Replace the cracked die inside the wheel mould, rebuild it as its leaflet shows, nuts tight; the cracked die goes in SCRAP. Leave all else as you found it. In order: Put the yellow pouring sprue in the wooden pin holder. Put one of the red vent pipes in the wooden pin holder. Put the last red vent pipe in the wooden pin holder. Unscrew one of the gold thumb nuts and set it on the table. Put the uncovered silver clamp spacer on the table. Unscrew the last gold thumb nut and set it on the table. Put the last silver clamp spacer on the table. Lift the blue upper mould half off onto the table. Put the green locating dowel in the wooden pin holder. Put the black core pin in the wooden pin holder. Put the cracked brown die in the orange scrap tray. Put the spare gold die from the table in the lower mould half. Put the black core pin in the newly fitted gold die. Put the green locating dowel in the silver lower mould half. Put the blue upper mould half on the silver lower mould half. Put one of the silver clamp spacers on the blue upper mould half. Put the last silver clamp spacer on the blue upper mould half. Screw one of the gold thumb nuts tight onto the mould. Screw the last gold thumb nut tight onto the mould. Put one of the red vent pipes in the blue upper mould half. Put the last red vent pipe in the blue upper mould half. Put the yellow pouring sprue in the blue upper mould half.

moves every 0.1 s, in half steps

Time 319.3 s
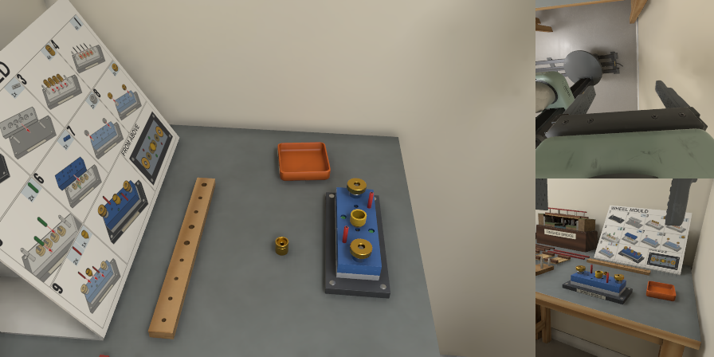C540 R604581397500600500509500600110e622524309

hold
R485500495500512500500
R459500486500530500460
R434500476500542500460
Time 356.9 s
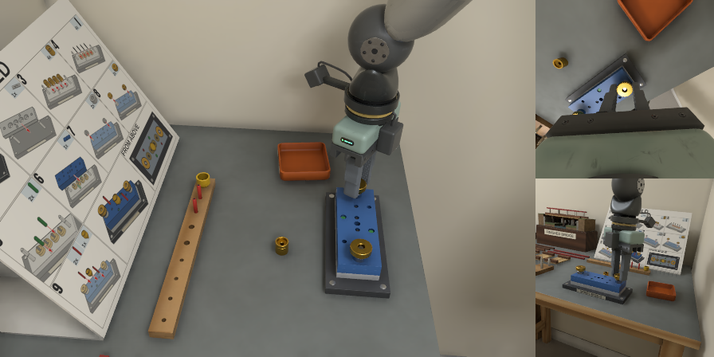C540 R533621386500600500549500587027e590497361

R499500501500382500500
R499500501500384500500
R499500501500384500500
R497500500500384500500e525516542
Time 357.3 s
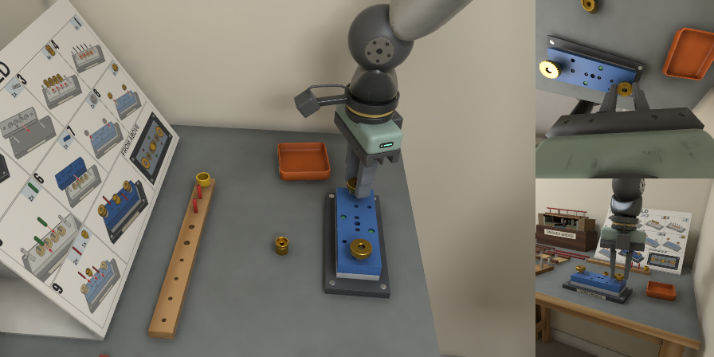C540 R533621386500600500462500593027e595499368

R497500500500382500500
R497500500500382500500
R499500499500384500500
R499500499499384501500
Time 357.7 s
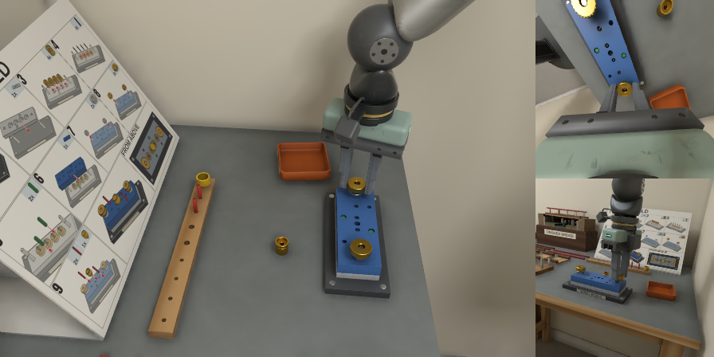C540 R533621386500600500404500528027e600503376

R499500499499384501500
R499500499500382500500e525530542
R499500499500384500500
R500500500500392500500
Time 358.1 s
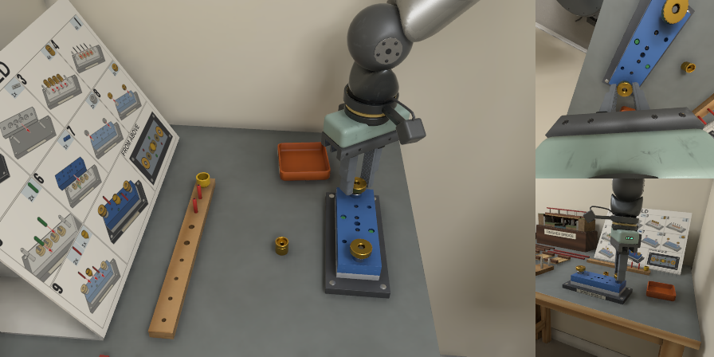C540 R533621386500600500418500443027e606509385

R500500500500432500500
hold
hold
hold
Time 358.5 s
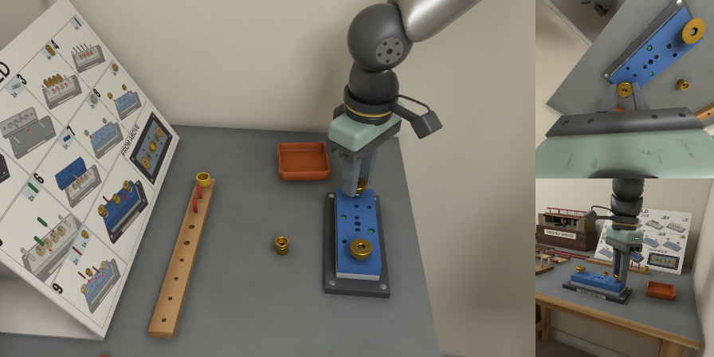C540 R533621386500600500430500428027e607511387

R500502500500550500510
R500502500500600500507
R499500499499616501500e481476468
R501498499499616501500
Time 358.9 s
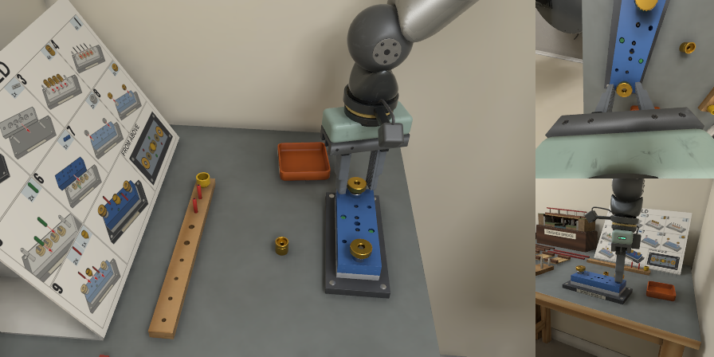C540 R533621386500600500402500480037e604507382

R500500500500616500500
R499500499500616500500
R500500500499616499500
R501498501499616499500
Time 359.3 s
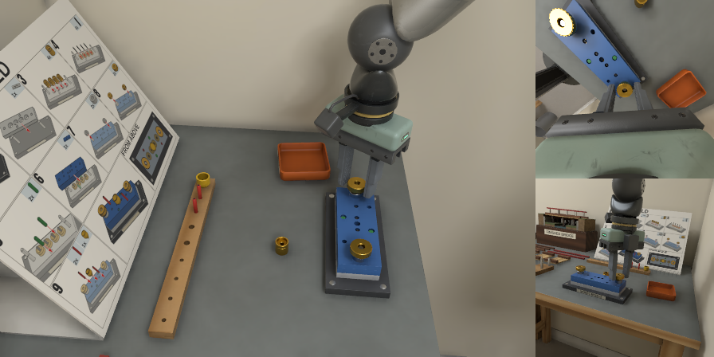C540 R533621386500600500431500572034e599501373

R500498500500616500500e480484467
R500500500500616500500
R501500501500616500500
R500500500500618500500
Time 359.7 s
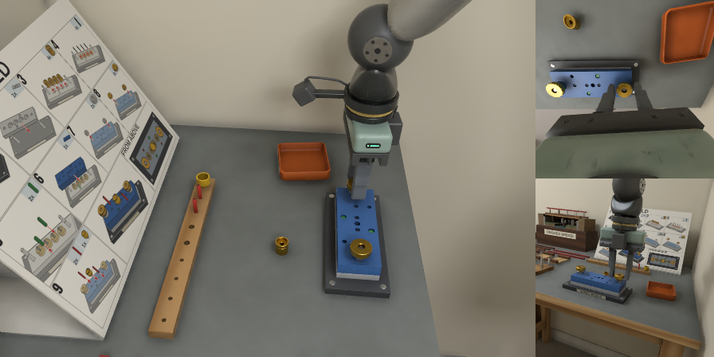C540 R533621386500600500513500599034e594498366

R500500500500618500500
R500500500500616500500
R500500500500616500500e480496472
R500500500500616500500
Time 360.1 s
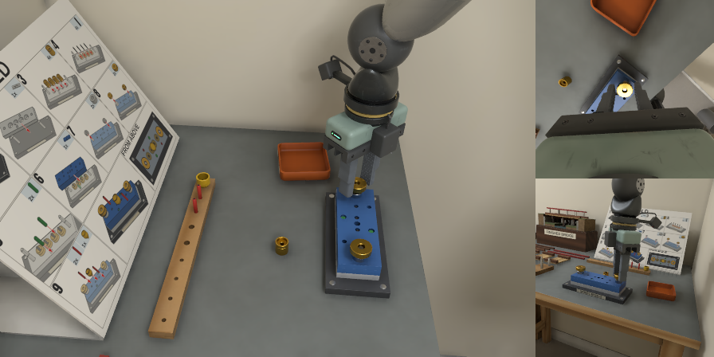C540 R533621386500600500586500551034e589496358

R500500500500616500500
R499500499500616500500
R500500500500616500500
R500500500500616500500
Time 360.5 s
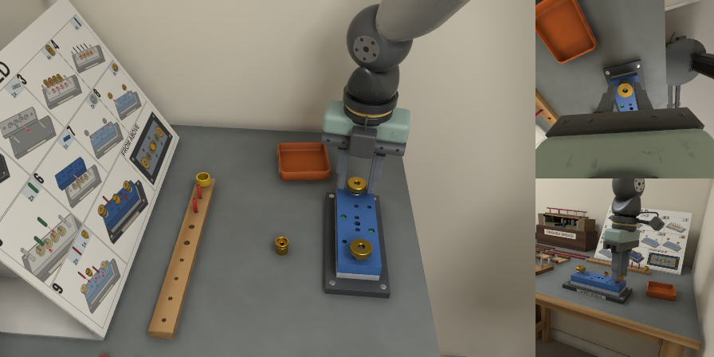C540 R533621386500600500594500465034e583496351

R501500499500616500500
R500500500500616500500e482502475
R500500500500616500500
R500500500500600500466
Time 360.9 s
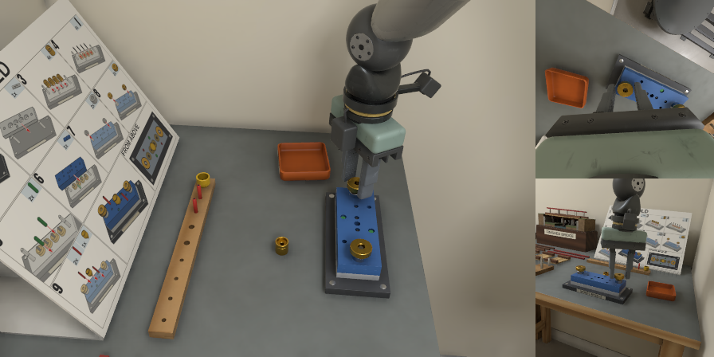C540 R533621386500600500533500406033e579496344

R499500499500516500500
R500500500500428500500
R500500500500390500500
R500500500500382500500
